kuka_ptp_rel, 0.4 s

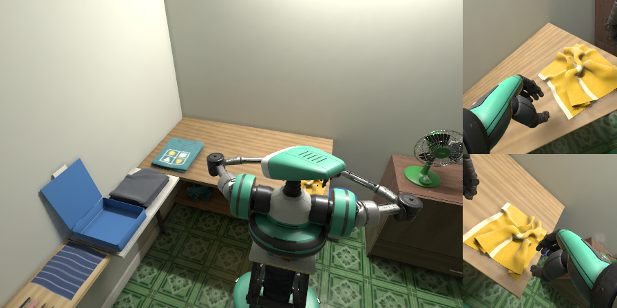R joints 81 69 -77 133 53 -71 64, 454 -170 136, 0 7 -100, 100 8 0, 34, tips 15 22 124, 21 71 126, 4 71 125, -13 72 122, -28 74 109. L joints 88 45 -84 126 49 -81 78, 459 50 134, -1 -6 -100, -100 9 0, 34, tips 15 -22 124, 21 -71 126, 4 -72 126, -13 -71 122, -28 -73 109. Torso joints 233. Base. Camera -768 10 1238, 76 22 -61, 26 -96 -3

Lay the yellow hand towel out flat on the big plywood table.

R: PTP_REL {A1 -0.04, A2 0.43, A3 0.04, A4 0.24, A5 0.07, A6 0.24, A7 -0.06}
L: PTP_REL {A1 0.08, A2 -0.26, A3 -0.01, A4 0.08, A5 -0.06, A6 -0.30, A7 0.20}
L: GRIP(34.5)
SET_base({forward -5.0, left -2.1, turn_left -1.30})
